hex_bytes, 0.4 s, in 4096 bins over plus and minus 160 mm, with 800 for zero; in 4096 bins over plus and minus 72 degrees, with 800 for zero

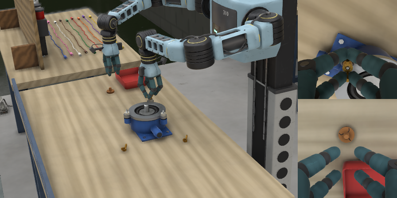R -212 807 2034, 0 100 0, -33 0 94, 17, tips 19 -17 131, 19 17 131, -19 17 131, -19 -17 131. L -43 804 1761, 0 100 -1, 70 -1 -72, 0, tips 19 5 129, 19 -5 130, -19 -7 130, -19 8 130. Base. Camera 907, -3 42 90, 100 6 0

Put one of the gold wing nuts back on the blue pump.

800800800800800800D7B8008008008008008008008008008008008007FF8057FE800800800D148008C68468006F086F8006F1869800924870800800800
